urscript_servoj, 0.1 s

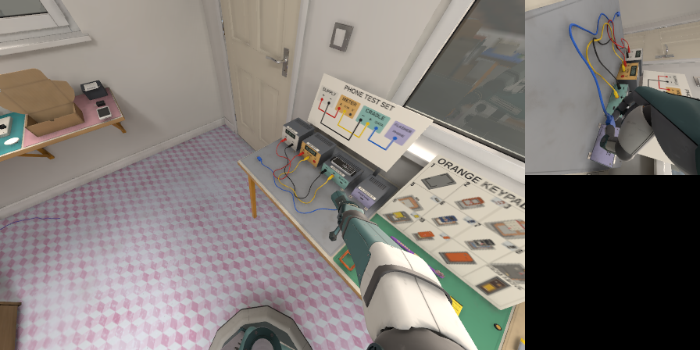R joints -90 39 98 -10 -55, 83 677 75, 49 43 -76, -65 76 0, 5, tips 18 33 106, 18 60 108, 7 45 63. Torso joints 473. Base. Head 113 52. Camera -89 242 696, -24 56 -79, 92 40 0
servoj([-1.5660, 0.6747, 1.7152, -0.1695, -0.9610])
rq_move(241)
set_thumb([0.018, 0.033, 0.106])
set_index([0.018, 0.060, 0.108])
set_middle([0.007, 0.045, 0.063])
set_torso([0.473])
set_base([0.000, 0.000, 0.0000])
set_head([1.9797, 0.9089])

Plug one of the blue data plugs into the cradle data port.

servoj([-1.5671, 0.6757, 1.7139, -0.1689, -0.9605])
rq_move(255)
set_thumb([0.018, 0.035, 0.105])
set_index([0.019, 0.055, 0.106])
set_base([0.056, 0.002, 0.0908])
